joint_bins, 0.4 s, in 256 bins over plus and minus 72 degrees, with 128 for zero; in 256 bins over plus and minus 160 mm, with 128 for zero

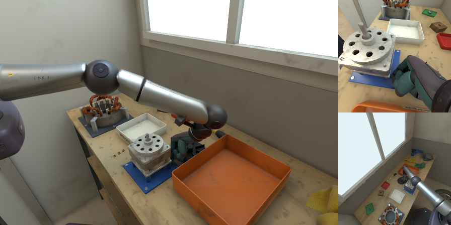R joints 22 95 -43 25 -121 -101 70, 529 -248 846, -51 -9 -86, 16 97 -20, 0, tips 21 44 80, 17 47 124, 6 44 75, -10 41 66, -22 39 59. Torso joints 798. Base. Camera 221 -652 1360, 51 69 -51, 78 -62 -5

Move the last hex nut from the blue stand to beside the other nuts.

128 128 128 128 128 128 128 0 128 128 128 128 128 128 128 128 128 128 128 128 128 128 128 128 128 128 128
